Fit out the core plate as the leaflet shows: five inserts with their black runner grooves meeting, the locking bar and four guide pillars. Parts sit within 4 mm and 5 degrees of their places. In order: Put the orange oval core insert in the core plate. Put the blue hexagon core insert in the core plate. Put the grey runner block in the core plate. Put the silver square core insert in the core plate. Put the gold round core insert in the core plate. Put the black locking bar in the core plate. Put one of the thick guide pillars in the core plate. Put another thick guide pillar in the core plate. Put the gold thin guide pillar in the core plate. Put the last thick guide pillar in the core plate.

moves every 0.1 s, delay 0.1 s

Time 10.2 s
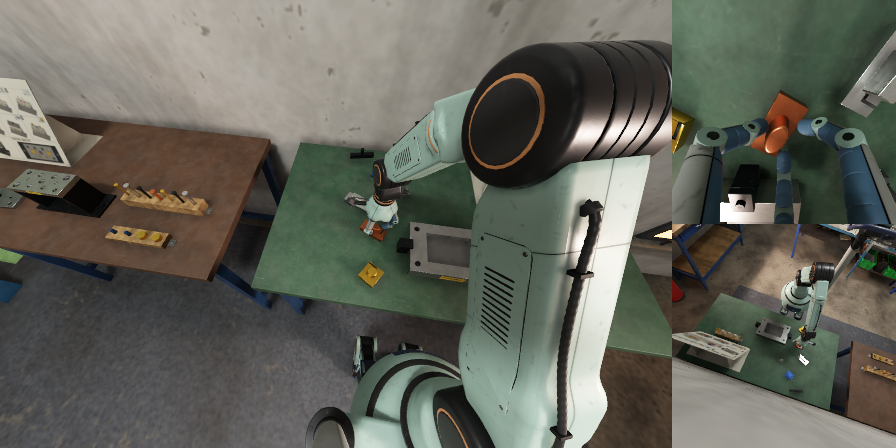C560 R530663342500600500561500580040t500472646i522513647m474515646e541530292

Rt500499500i495497500m504497500
R500500500t500499500i495497500m504497500
Ri495497500m504497500
Ri495497500m504498500
Ri495497500m504498500
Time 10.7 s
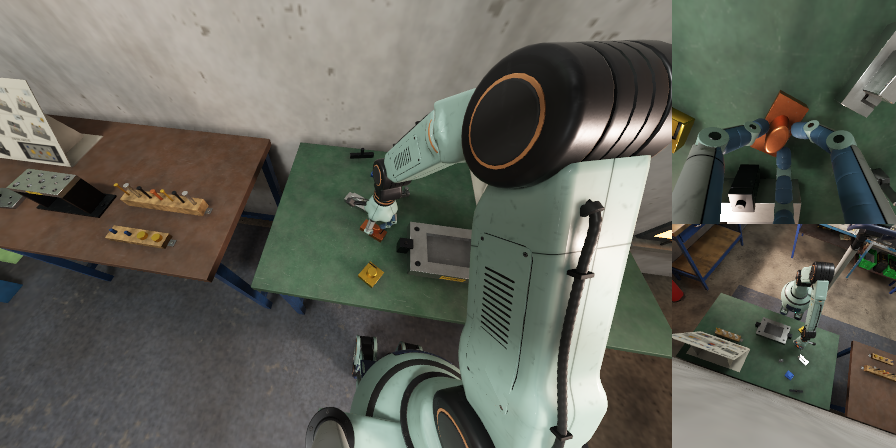C560 R530663342500600500561500580029t500472647i515509647m480511647e541530292

Ri495497500m504498500
Ri499499499m504498500
Rm504498500
Rm504497500
Rm504497500
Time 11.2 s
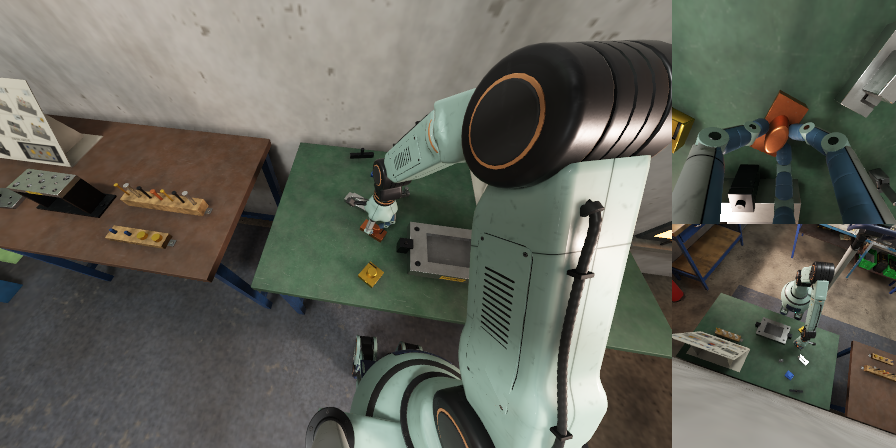C560 R530663342500600500561500580023t500472647i512507647m486508647e541530292

Rt500505499i494496497m505497497
Rt500515494i482489489m517490489
Rt500523489i473484479m526484479
Rt500525487i473482477m525483478
Rt500525487i477483480m519483483
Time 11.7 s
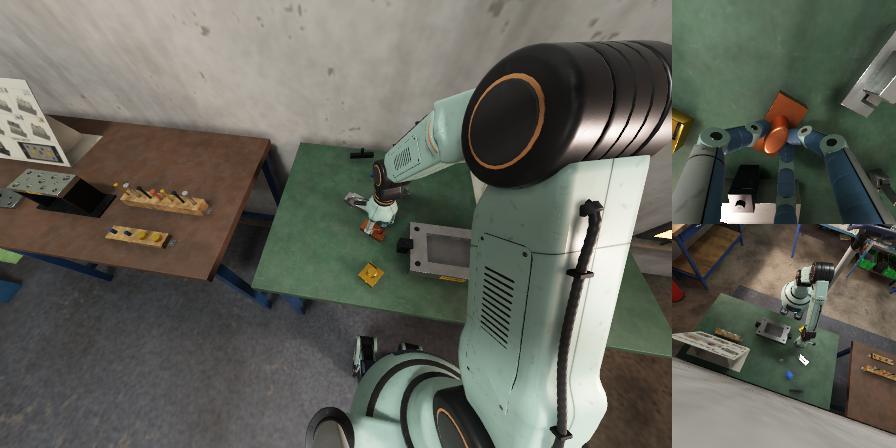C560 R530663342500600500561500580013t500475646i506506644m495507643e541530292

Ri477482480
Rm518482484
Ri478482480
hold
Rt500525487i478481480m517481484
hold
hold
R500499499i479481480m516481485
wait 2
Ri479480480m515480485
hold
R500495500
R500488500i480481481m514480486
R501475499500499500500
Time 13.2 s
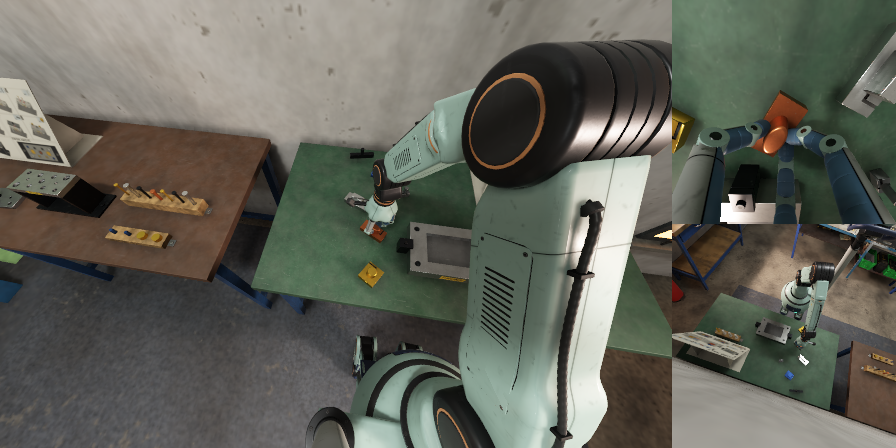C560 R530662342500600500561500580013t500474646i505506644m494506644e541529291

R504462497
R515458492500496500500i482481482m514481486
R533467482500491500500
R547480474500487500500
R554491471500485500500
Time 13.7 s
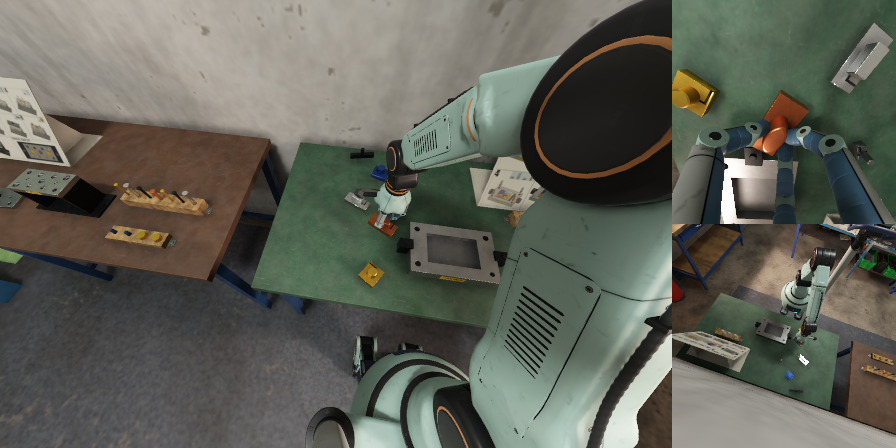C560 R538646338500600501554499584013t500474646i505505644m494506644e546519279

R557497469500483499500
R558499468500483499500t500527486i483480483m513481487
R556500470500484499500
R552501472500486498500
R540505478500489498500
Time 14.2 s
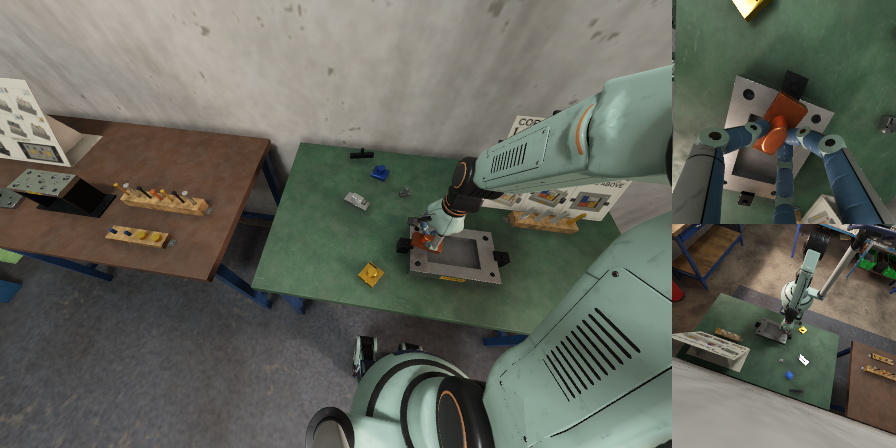C560 R567645322499600502527498596012t500474646i505505644m493505644e557513268

R525509487500493499500i484480483m512481487
R512510493499496499500
R505506498
R501502500i485480484m511481488
hold
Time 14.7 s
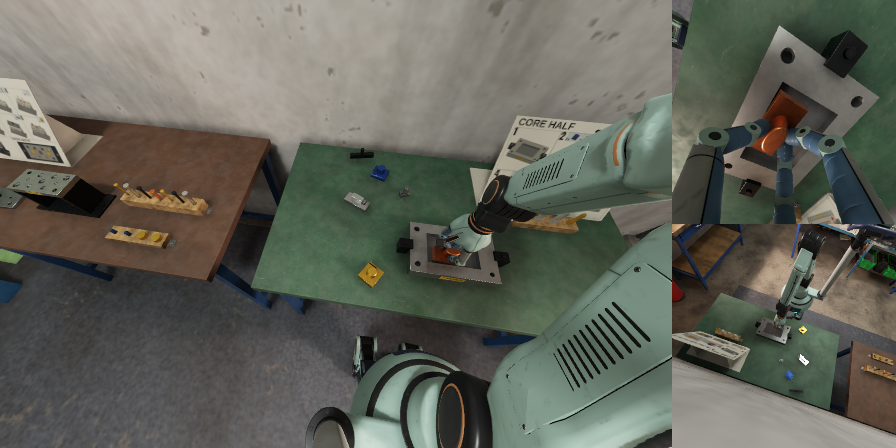C560 R580649315500600502515498599012t500473646i505505644m493505644e561514269

R500499500
hold
Rt500528485i486479484m510480488
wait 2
R499498500i487479485m510481489
R497500501499498499500
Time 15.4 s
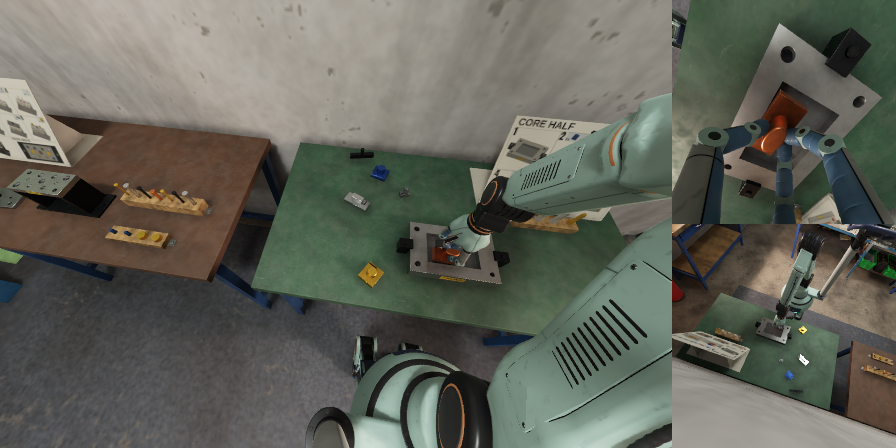C560 R580650315501600502515498599012t500473646i505505644m493505644e561514269

R496501502499496499500
R496501503499496499500
R496502502i488478484
R497503500500499500500
R499503499500499500500i488478485m509482490
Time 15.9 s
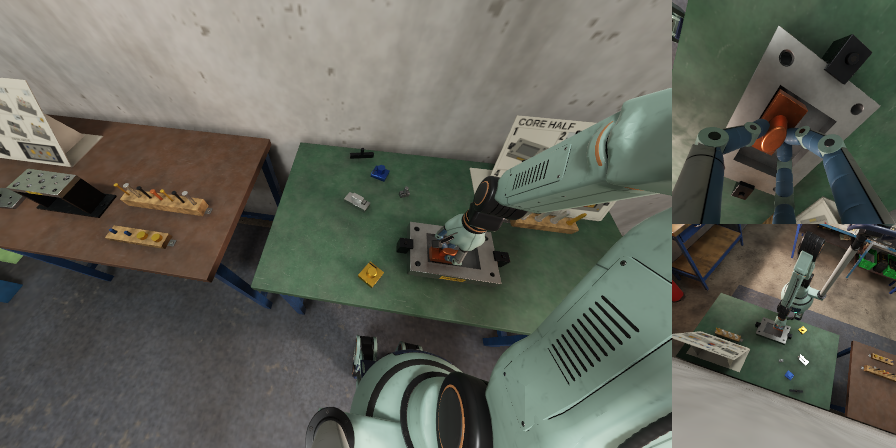C560 R578651316502600501510499599012t500473646i505504644m493505644e561515271

R500503499
R499503500
R499503499
R498503498
R498503498
